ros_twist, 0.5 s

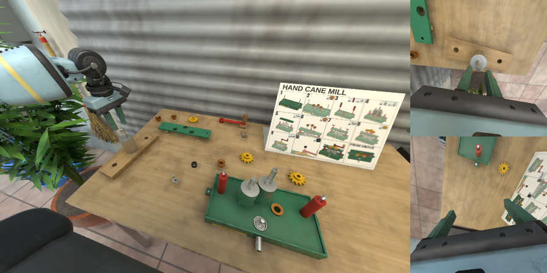R 490 -349 308, -1 -1 -100, 86 51 -1, 110. L 517 462 169, 0 0 -100, -99 10 0, 30. Base. Head 17 41. Camera 209 25 474, 72 22 -66, 29 -96 0

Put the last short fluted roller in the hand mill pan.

right_twist: {linear: {x: 0.000, y: 0.000, z: 0.000}, angular: {x: 0.00, y: 0.00, z: 0.00}}
right_gripper: {position: 0.110}
left_twist: {linear: {x: 0.000, y: -0.002, z: -0.043}, angular: {x: 0.00, y: 0.00, z: 0.00}}
left_gripper: {position: 0.030}
cmd_vel: {linear: {x: 0.000, y: 0.000}, angular: {z: 0.000}}
head: {pan: 0.00, tilt: 0.00}
